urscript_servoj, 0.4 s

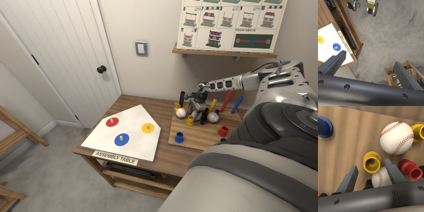R joints 94 89 -129 79 -72 54 -77, 320 -563 83, 8 13 -99, 85 -53 0, 62. L joints 159 41 -112 101 -35 107 -122, 292 178 570, 0 0 -100, 0 100 0, 110. Torso joints 484. Base. Head -43 40. Camera 102 -58 587, 56 -52 -64, -68 -73 0
servoj([1.6457, 1.5520, -2.2493, 1.3752, -1.2524, 0.9379, -1.3412]) # right
rq_move(111) # right
servoj([2.7831, 0.7078, -1.9524, 1.7563, -0.6159, 1.8701, -2.1219]) # left
rq_move(0) # left
set_torso([0.484])
set_base([0.000, 0.000, 0.0000])
set_head([-0.7510, 0.6993])

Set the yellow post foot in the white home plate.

servoj([1.4309, 1.4674, -2.1810, 1.2980, -1.1412, 0.8085, -1.4060]) # right
servoj([2.7841, 0.7064, -1.9516, 1.7523, -0.6147, 1.8732, -2.1228]) # left
set_torso([0.483])
set_base([0.000, 0.000, 0.0005])
set_head([-0.7495, 0.6989])
